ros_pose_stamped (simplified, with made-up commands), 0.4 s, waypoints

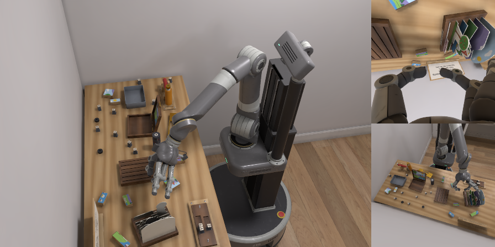R 559 283 151, 56 31 -77, -16 95 26, 29, tips 0 -27 158, 30 124 157, 0 25 160, -30 125 157. Base. Camera 613 1255 1433, -14 -69 -71, -98 19 1
pose: {position: {x: 0.5593, y: 0.2830, z: 0.1514}, orientation: {x: -0.038, y: 0.940, z: 0.150, w: 0.304}}
gripper: {position: 0.0288}
thumb: {thumb_x: 0.0000, thumb_y: -0.0270, thumb_z: 0.1581}
index: {index_x: 0.0303, index_y: 0.1244, index_z: 0.1570}
middle: {middle_x: 0.0000, middle_y: 0.0251, middle_z: 0.1604}
ring: {ring_x: -0.0303, ring_y: 0.1245, ring_z: 0.1570}
base: {forward: 0.0000, left: 0.0000, turn_left: 0.000}

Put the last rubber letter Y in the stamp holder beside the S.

pose: {position: {x: 0.5972, y: 0.2044, z: 0.1532}, orientation: {x: 0.200, y: 0.901, z: 0.210, w: 0.323}}
gripper: {position: 0.0290}
thumb: {thumb_x: 0.0000, thumb_y: -0.0271, thumb_z: 0.1580}
index: {index_x: 0.0303, index_y: 0.1245, index_z: 0.1568}
middle: {middle_x: 0.0000, middle_y: 0.0257, middle_z: 0.1607}
ring: {ring_x: -0.0303, ring_y: 0.1248, ring_z: 0.1574}
